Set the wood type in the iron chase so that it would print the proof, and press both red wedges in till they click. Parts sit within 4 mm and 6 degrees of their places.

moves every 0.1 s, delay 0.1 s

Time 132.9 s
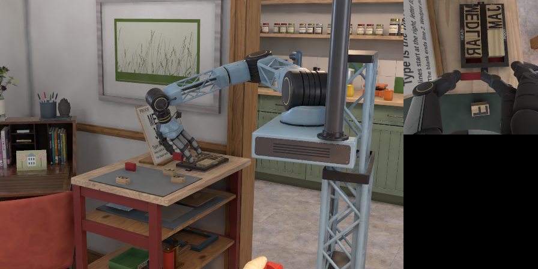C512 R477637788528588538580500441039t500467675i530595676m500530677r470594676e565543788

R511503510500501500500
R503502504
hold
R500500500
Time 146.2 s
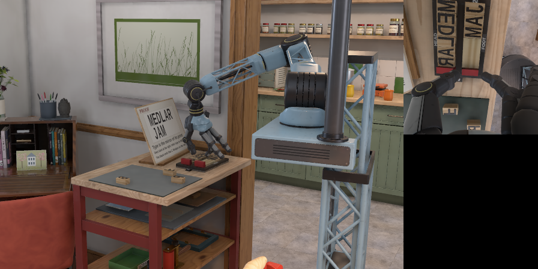C512 R500636786510598519587500450046t500464676i530624657m500534678r470621661e600526786

Re488474493
Re488474493
Rr500501499e487474492
R500499500e486475492
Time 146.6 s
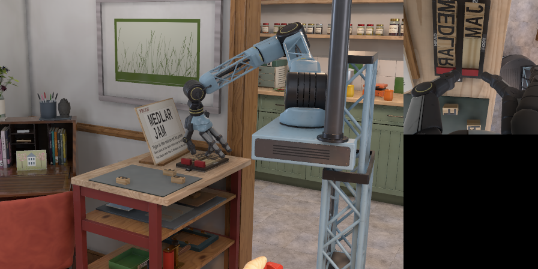C512 R500636786510598519587500450046t500464676i530624657m500534678r470625657e595515783

Re486476491
Re486476491
Re485477490
Re485478490
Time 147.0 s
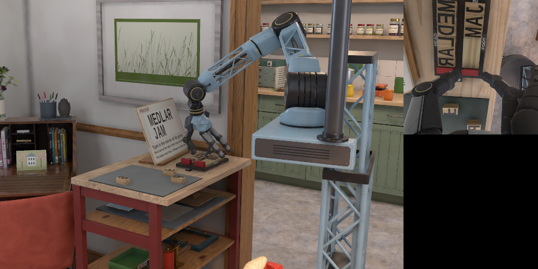C512 R500636786510598519587500450046t500464676i530624657m500534678r470625657e590505780

Re485480490
Re483479489
Re483480489
Re483481489
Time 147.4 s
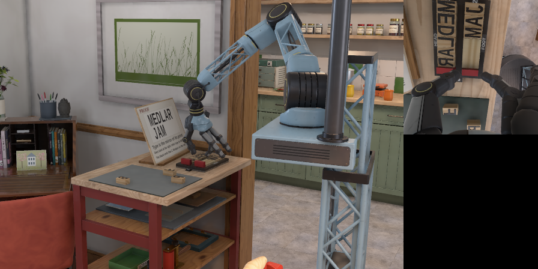C512 R500636786510598519587500450046t500464676i530624657m500534678r470625657e583496775

Re484482489
R502496500501497499500t500498500m500502500e486480487
R509484499503488498500t500494500m500506500
R517472498507478497500t500491500m500509500e515471481
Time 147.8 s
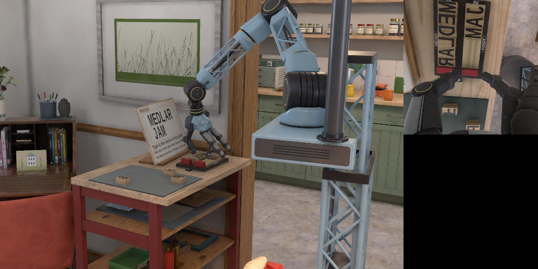C512 R500635786510597520588500453048t500463676i530624657m500535678r470625657e577488771

R526470498511469496500t500489500m500511500e525467477
R529477498513464497500t500490500m500509500e526468475
R527488498513465498500e526474479
R526495498512469500500e528484485
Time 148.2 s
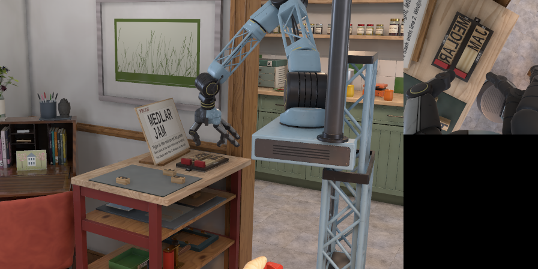C512 R510624786502593537600500495070t500452676i530624657m500546678r470625657e585476762

R524501498511471501500e533493491
R523501499510472502500e540499494
R522500499509473503500e548505497
R522500500509475504500
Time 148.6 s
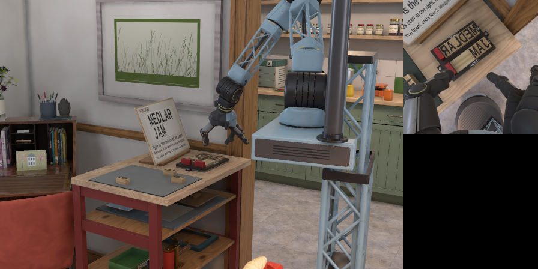C512 R519624785483586547594500535074t500450676i530624657m500547678r470625657e598472757

R521501500508476505500
R519501500507478505500
R515500500506483504500
R509500501504489503500e531510494
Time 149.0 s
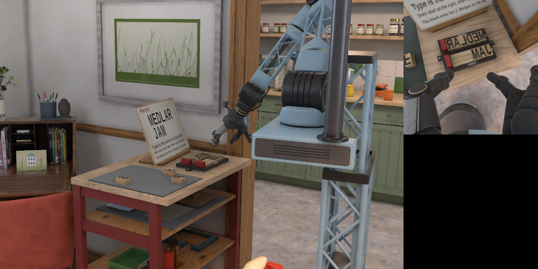C512 R526624785462580547577499563074t500450676i530624657m500547678r470625657e620476756

R503500500501495502500e514504496
R501500500
R501500500500500501500
hold
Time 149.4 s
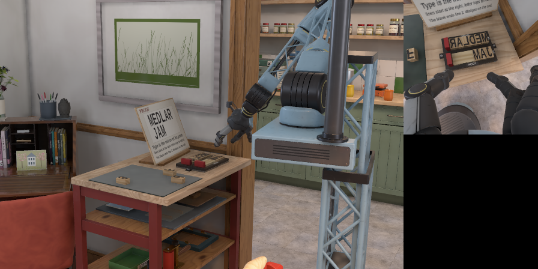C512 R528624785457578546573500568074t500450676i530624657m500547678r470625657e628478754

hold
hold
R499500500
hold
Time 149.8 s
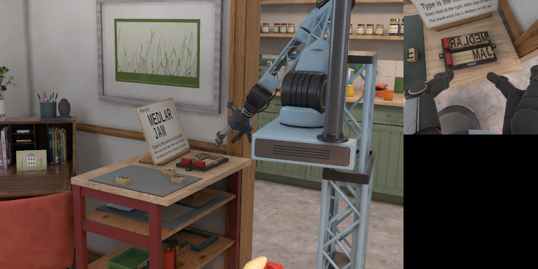C512 R528624785457578546573500568074t500450676i530624657m500547678r470625657e629479755

hold
hold
hold
hold
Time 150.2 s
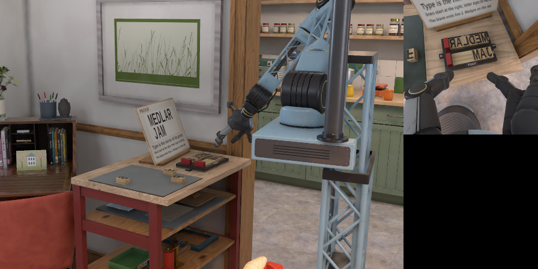C512 R528624785457578546573500568074t500450676i530624657m500547678r470625657e629479755

hold
hold
hold
hold
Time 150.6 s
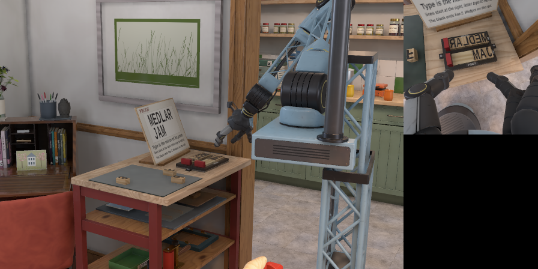C512 R528624785457578546573500568074t500450676i530624657m500547678r470625657e629479755

done
